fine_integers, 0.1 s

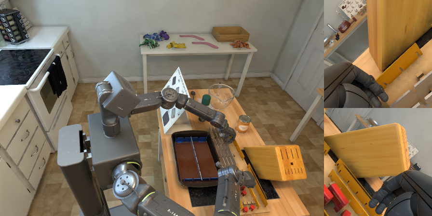R 561 -254 1063, 17 1 -99, 99 3 17, 13, tips 12 27 104, 20 52 105, 5 52 105, -8 33 55, -18 33 50. L 705 42 970, 0 0 -100, -97 22 0, 6, tips 12 -30 105, 20 -49 106, 5 -49 105, -8 -34 55, -18 -33 50. Base. Camera 41 -575 1894, 27 72 -64, 94 -33 3
56068,-25442,106290,21023,21703,1844,1257,1224,2669,10426,1980,5182,10497,530,5190,10546,-792,3344,5500,-1828,3285,4958,70486,4225,97015,19558,-24530,35,610,1234,-3008,10469,1993,-4905,10566,531,-4851,10535,-847,-3359,5521,-1820,-3301,4954,0,0,0

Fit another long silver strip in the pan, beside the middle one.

56062,-25439,106296,21024,21703,1847,1253,1226,2623,10367,2034,5221,10525,531,5184,10548,-792,3344,5506,-1808,3288,4887,70346,4197,95926,19584,-24564,-105,633,1211,-2993,10467,2041,-4925,10506,530,-4865,10542,-852,-3359,5529,-1798,-3295,4897,10,-10,3
